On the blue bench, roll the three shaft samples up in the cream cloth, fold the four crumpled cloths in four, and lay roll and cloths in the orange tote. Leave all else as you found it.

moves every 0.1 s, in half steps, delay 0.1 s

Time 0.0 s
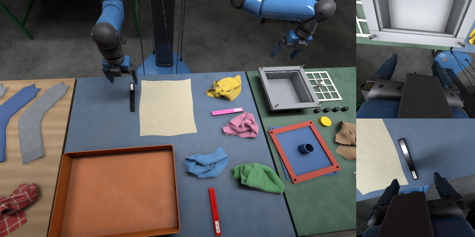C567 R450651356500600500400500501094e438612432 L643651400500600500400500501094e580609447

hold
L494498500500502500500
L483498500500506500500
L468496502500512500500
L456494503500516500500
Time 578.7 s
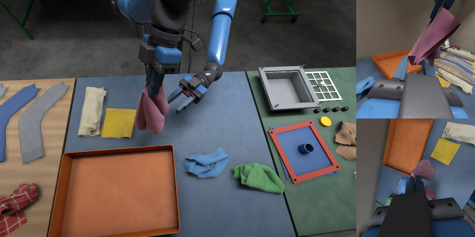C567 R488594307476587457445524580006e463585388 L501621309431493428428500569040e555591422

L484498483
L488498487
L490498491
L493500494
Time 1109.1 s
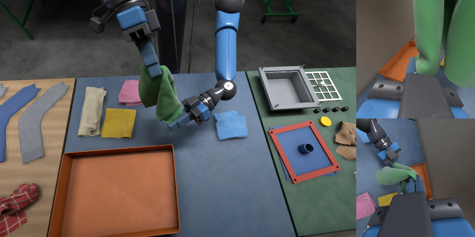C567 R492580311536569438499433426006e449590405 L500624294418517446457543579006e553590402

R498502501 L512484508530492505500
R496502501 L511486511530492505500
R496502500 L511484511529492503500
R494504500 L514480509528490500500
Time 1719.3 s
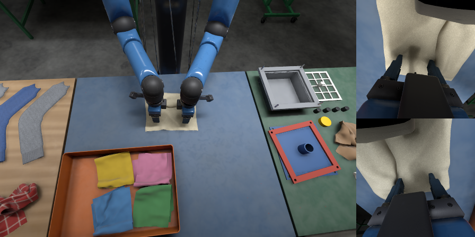C567 R485675328500600501499501400068e452617400 L519675327500600501502499600068e548618401

R499504503 L501506504
R500504504500500500506 L502506506503500501506
R500504506 L501506508
R501504508502500499505 L501506508504500499505
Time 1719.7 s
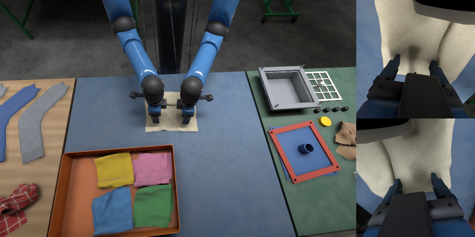C567 R485675328500600501499501400080e452617400 L519675328500600500502500600080e549618402

R499504509 L502506510
R499504509 L502506510
R499504509 L502506510
R499504509 L502506510
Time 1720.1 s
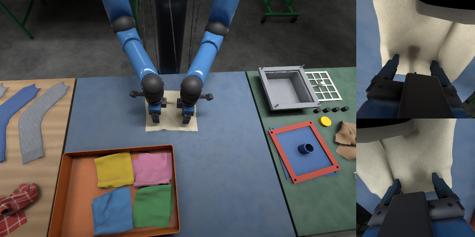C567 R486675330500600501499501400084e451617401 L520675329500600501502499600085e549618403

hold
hold
hold
R499494496503500501495 L502496499502500499494
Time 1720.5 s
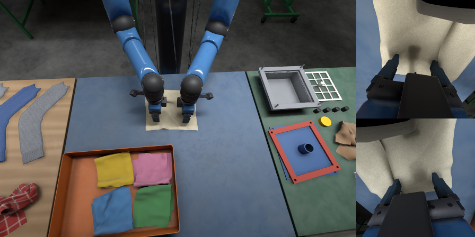C567 R486675330500600501499501400084e451618402 L520675330500600501502499600085e549618403

R496482491503500501490 L503484492502500499490
R493468481500494500500 L507470480502506499500
R488464477500486500485 L509462475500514500485
R488472477500476500500 L511472478500524500500
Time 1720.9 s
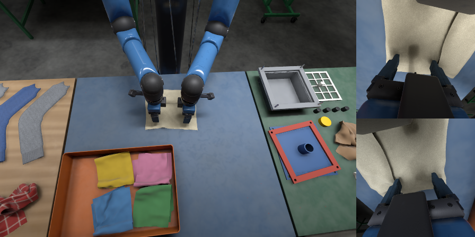C567 R485672328500600502500502400075e452617400 L520672328501600501504499600077e549618401

R491484482500470500497 L510486483500532500497
R492494486500466500500 L507494486500534500500
R493496488499464498497 L508496488500534500496
R493496488497466499500 L508496488500534500500
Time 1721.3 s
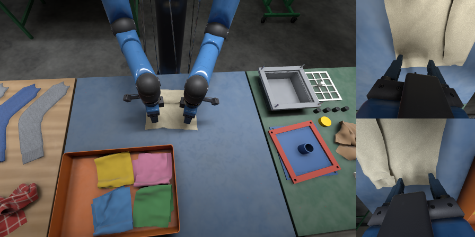C567 R482668324500600502525502403064e452617396 L523668323501600501528499596063e548617398

R493496488498466501496 L508496488498534501497
R495496487500466500500 L506496489498534501500
R495496487500466500497 L506496489500534500497
R495496487498466501500 L506498489500534500500
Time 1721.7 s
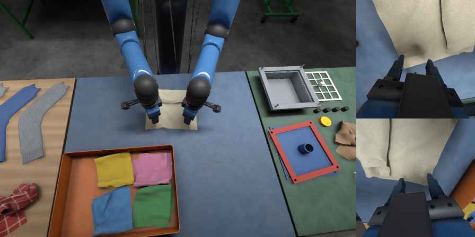C567 R481667321500600501549501413057e453616394 L524667321500600500552499585057e548617396

R495498487498466501497 L506498489498534501497
R496498489499464498500 L506498489498536501500
R497500488499464498497 L506500487500536500497
R500502485500466500500 L504502488500534500500
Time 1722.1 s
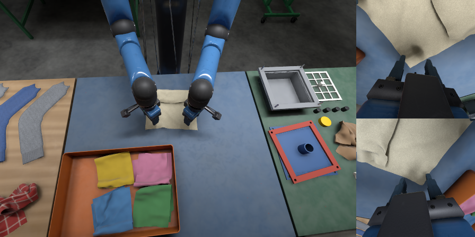C567 R480666319500600500569500427054e453616393 L526667318500600500571500571054e548617395

R502502484500466500497 L502502488500534500497
R503504486500466500500 L502504488500534500500
R504504488500466500497 L502506488500534500497
R504504488500466500500 L502504488500534500500
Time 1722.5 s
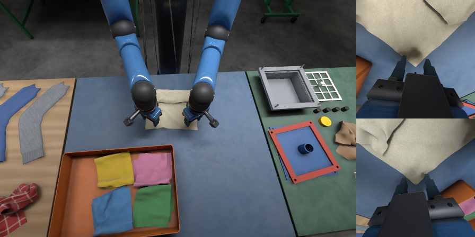C567 R480667315500600500585500448048e454615390 L526667316500600500587500550048e547616392

R503504486500466500497 L502504488500534500497
R503504486500466500500 L502504488500534500500
R505506485498466501497 L502506488500534500497
R505512485498466501500 L500512489500534500500
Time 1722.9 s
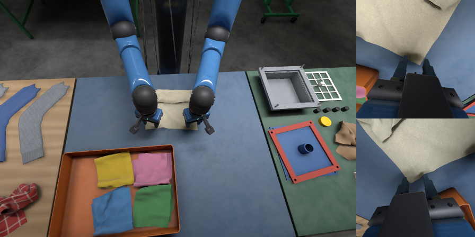C567 R481668312500600501596500472042e455614387 L527668313500600500597500525042e547615390

R504516488500466500500 L500516489498534501500
R503518490500474500500 L498518490498526501500
R503520492500484500500 L497520493500516500500
hold
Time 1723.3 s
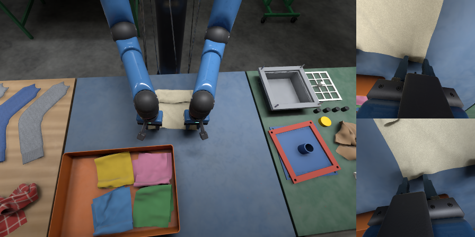C567 R482671309500600500600500495039e456613385 L527672310500600500600500501039e547615388

R500504500 L500504500
hold
hold
R499502503 L499502503
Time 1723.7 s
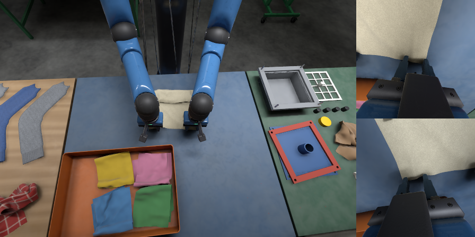C567 R482673309500600500600500498039e456613384 L526674310500600500600500498039e547615387

R500506504 L499504503
R500508504 L498506501
R500506504 L498506501
R500506504 L498506501
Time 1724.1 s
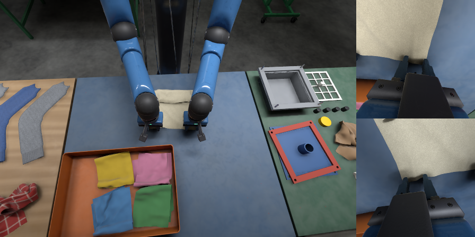C567 R482674309500600500600500498039e456613385 L526675310500600500600500499039e546615388

R499506503500500500497 L499506503
R500506500500500500496 L500504500500500500497
R500504500500500500509 L500506500500500500496
L500506500500500500509
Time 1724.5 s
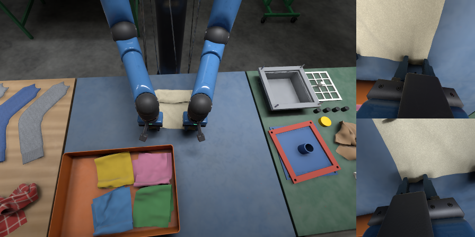C567 R482676310500600500600500498039e456613385 L526675310500600500600500499039e546615388

hold
hold
hold
hold
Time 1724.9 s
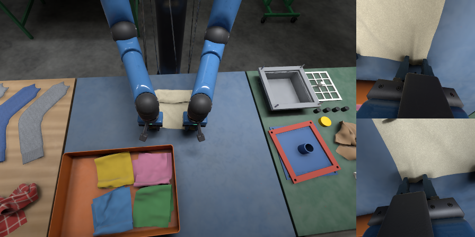C567 R482676310500600500600500498037e456613385 L526675310500600500600500499037e546615388

hold
hold
R500504500500500500493 L501506502500500500493
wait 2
R500504500500500500504 L501506502502500499504
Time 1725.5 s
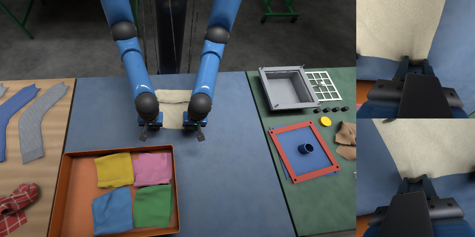C567 R482676310500600500600500498031e456613385 L526675310500600499600500498033e546615388

L501506502502500499510
L503506501500500500500
R500504500500500500496 L501506502500500500496
R502504499 L498506501
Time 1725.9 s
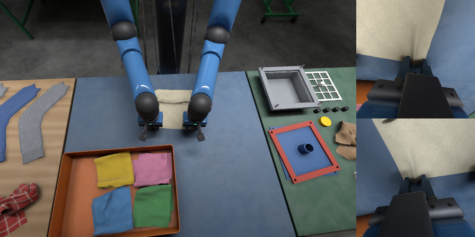C567 R482676310500600500600500498031e455613385 L526675310500600499600500498042e546615388

R504504499500500500490 L496506501500500500490
R506504500500500500490 L496506501500500500490
R506504500500500500490 L496506501502500499490
R504504500500500500495 L496506501
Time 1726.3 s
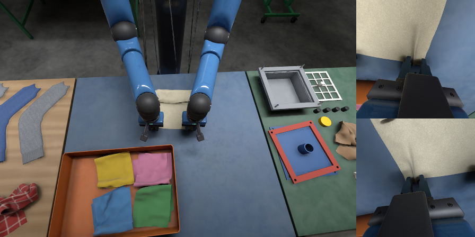C567 R483676310500600500600500498021e456613385 L525675310500600500600500498032e546615388

R504504499500500500490 L496506501500500500490
R504504499 L496506500500500500490
R504504500500500500494 L498506501500500500491
R504504500500500500494 L496506501500500500490
